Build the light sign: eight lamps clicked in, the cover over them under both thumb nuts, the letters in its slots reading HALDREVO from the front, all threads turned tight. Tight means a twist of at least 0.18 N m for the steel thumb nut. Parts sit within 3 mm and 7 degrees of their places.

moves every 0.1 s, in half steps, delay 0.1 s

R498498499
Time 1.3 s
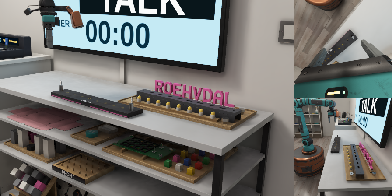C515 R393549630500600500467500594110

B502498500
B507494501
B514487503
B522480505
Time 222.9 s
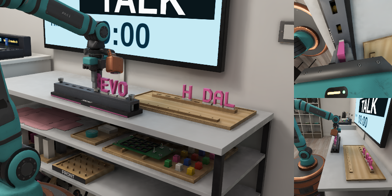C515 R447589609500600500562500578014

R498518499
R498514499
hold
hold
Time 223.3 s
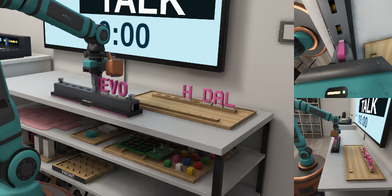C515 R447592609500600500562500578014

hold
R498502499500500500514
hold
hold
hold
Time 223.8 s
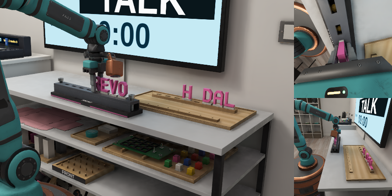C515 R447592609500600500562500578028

R498488499
R498472499
R498450499
R498430499
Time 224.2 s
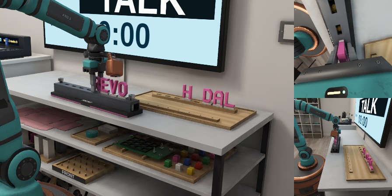C515 R447591609500600500562500578028

R500416500
R498410499
R514418499
R541434498
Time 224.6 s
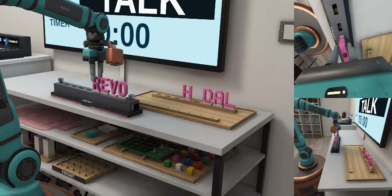C515 R447579609500600500562500578028

R574456497500498500500
R599474498
R616484496
R626490494
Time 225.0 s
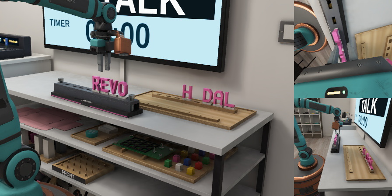C515 R460570609500600500562500579028

R633492495
R640494496498498499500
R646496495
R651498495
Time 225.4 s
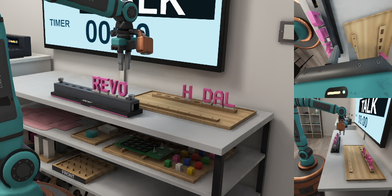C515 R479569608500600500561500579028

R654498495
R659498496
R659500496501498498500
R657502494
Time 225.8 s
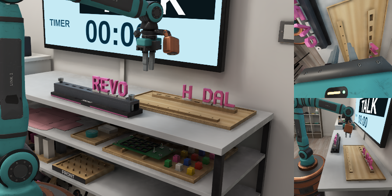C515 R508568608499600500561500579028

R651506495
R646508495498498499500
R640512496
R634516496
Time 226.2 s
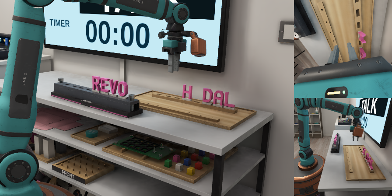C515 R530569608499600500560500580028

R625522496
R616528496
R600538496
R585548496501498498500
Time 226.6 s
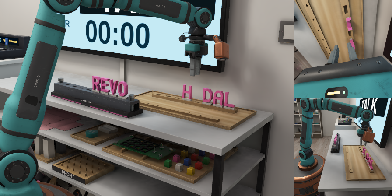C515 R554574608499600500559501580028

R559550498
R535544499
R514532499
R503518500
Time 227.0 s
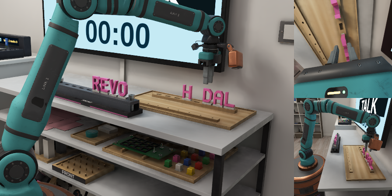C515 R564581608499600500559500581028

R500508500
hold
R498500499
R498500499
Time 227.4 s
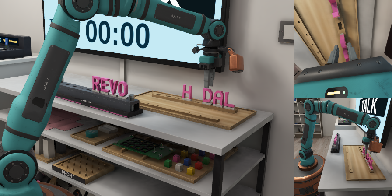C515 R565584608500600500559500581028

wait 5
R497496500
R496496502
hold
hold
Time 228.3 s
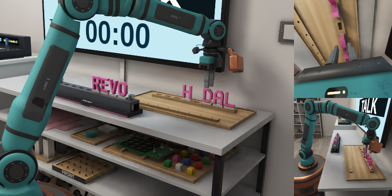C515 R565584608500600500559500581028

hold
R500510500
R500524500
R500546500
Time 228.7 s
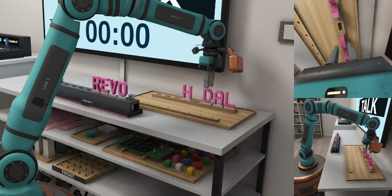C515 R565586608500600500559500581028

R498560499
R497566500
R497564500
R497554500
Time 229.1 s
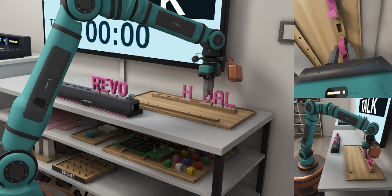C515 R565595608500600500559500581028

R498538499
R498522499
hold
hold
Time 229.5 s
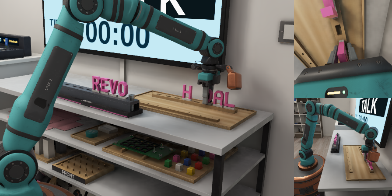C515 R565602608500600500559500581028

R498498499500500500472
hold
hold
hold
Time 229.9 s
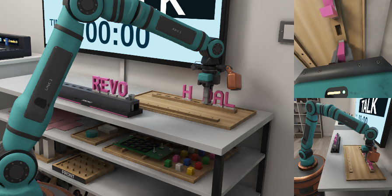C515 R565602608500600500559500581013

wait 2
R498478499
R497458500
R493430499
R484414500
R467404501
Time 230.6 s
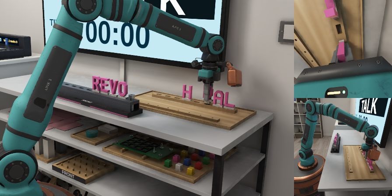C515 R565597608500600500559500581013

R449404504
R427412506
R407420508
R389432508500502500500
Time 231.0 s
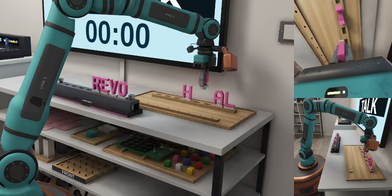C515 R557581608500600500559500581013

R374444509
R363456510
R353464512
R345472513
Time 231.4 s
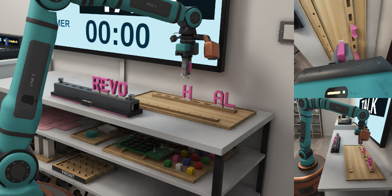C515 R538572610501600500559500580013

R339480513500502500500
R333486511
R331492511
R329496512500502503500
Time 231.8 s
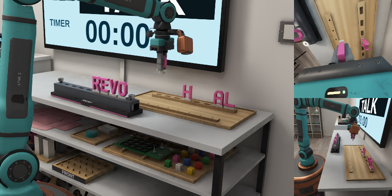C515 R512568612501600500560499580013

R331498514
R335500512
R339500510
R345500510502502501500
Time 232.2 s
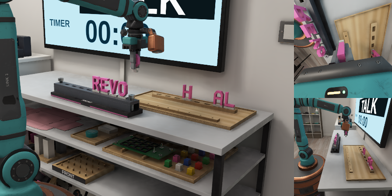C515 R484568614501600500561500579013

R352502511
R359502511
R366504509
R374508509
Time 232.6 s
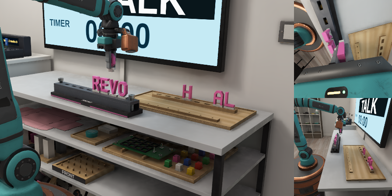C515 R459568615501600500562499579013

R389516508
R421534506499502502500
R455554504
R480570502
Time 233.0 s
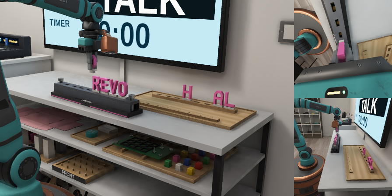C515 R439572616501600500562500578013

R492576501
R496564499
R498550499
R498530499
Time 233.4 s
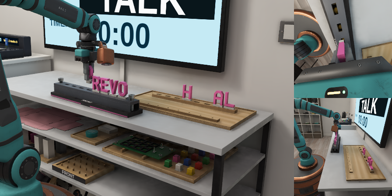C515 R437583617500600499562501578013

R498516499
R498506499
hold
hold
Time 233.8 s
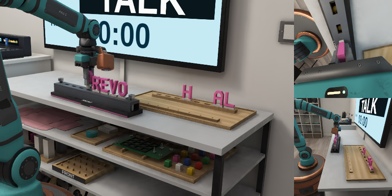C515 R437588617500600500562500578013

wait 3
R498504499
R498510499500498500500
R498514499
R500514500
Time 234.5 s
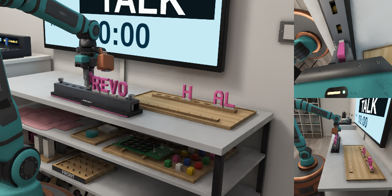C515 R437589617500600499562500578013

R500516500
R498516499
R498512499
hold
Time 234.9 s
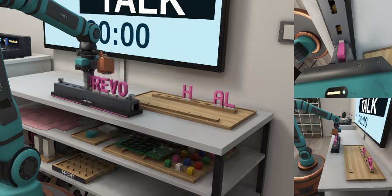C515 R438592617500600499562500579013

hold
R498502499500500500514
hold
hold
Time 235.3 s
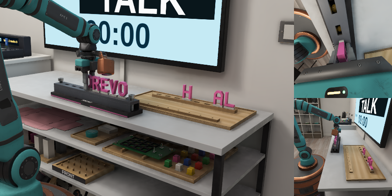C515 R437592617500600500562500579028

hold
R498494499
R498480499
R498460499
R498436499
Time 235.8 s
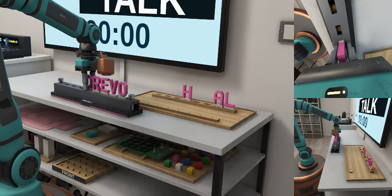C515 R437591617500600500562500579027

R498420499
R498410499
R504410498
R532426493
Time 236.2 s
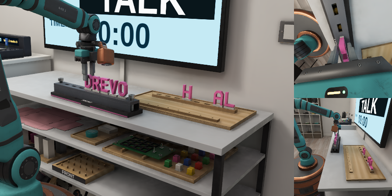C515 R437580617500600500562500579027

R564448486
R596470482
R615482479
R624490477
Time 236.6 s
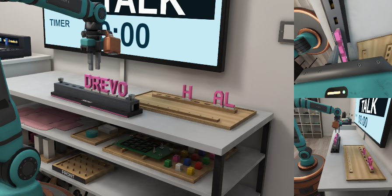C515 R448570615500600500562500579027

R631492475501498498500
R638494473
R644494473
R650496472
